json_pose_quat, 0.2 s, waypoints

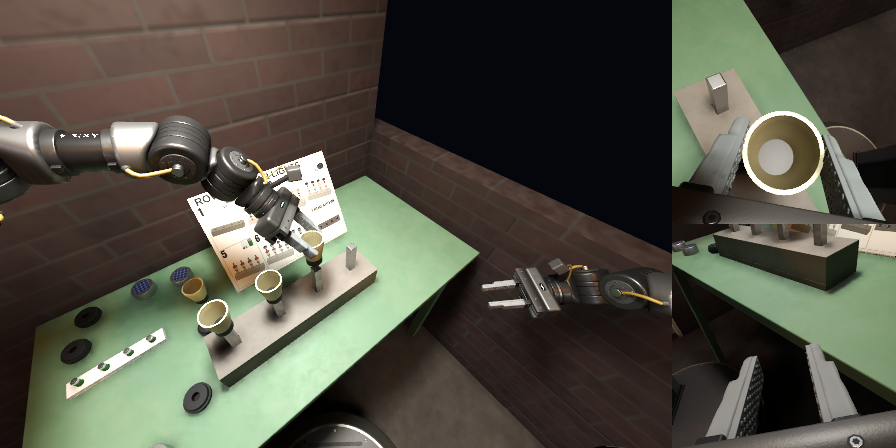R 426 -398 98, 7 95 -32, 100 -4 8, 35. L 471 41 267, -13 -67 -73, -99 10 8, 53. Base. Camera 132 -2 662, 70 -1 -71, -2 -100 0
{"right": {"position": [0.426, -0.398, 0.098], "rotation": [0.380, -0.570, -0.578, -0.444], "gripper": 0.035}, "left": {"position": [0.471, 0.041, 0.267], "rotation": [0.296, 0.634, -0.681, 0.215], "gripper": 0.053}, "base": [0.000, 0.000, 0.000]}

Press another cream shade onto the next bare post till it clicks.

{"right": {"position": [0.425, -0.399, 0.098], "rotation": [0.381, -0.567, -0.580, -0.443]}, "left": {"position": [0.473, 0.037, 0.241], "rotation": [0.254, 0.627, -0.701, 0.227], "gripper": 0.043}, "base": [0.000, 0.000, -0.001]}
